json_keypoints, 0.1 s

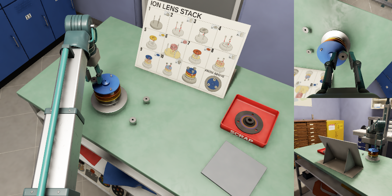R 697 419 145, 0 0 -100, -32 95 0, 34. Camera 273 -124 845, 50 36 -78, 55 -83 -3
{"arm": {"points": [696.8, 419.8, 265.1, 705.3, 394.1, 145.2, 688.2, 444.8, 145.1]}}

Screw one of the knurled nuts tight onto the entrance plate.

{"arm": {"points": [696.6, 419.2, 265.1, 706.1, 393.8, 145.2, 687.2, 443.9, 145.0]}}
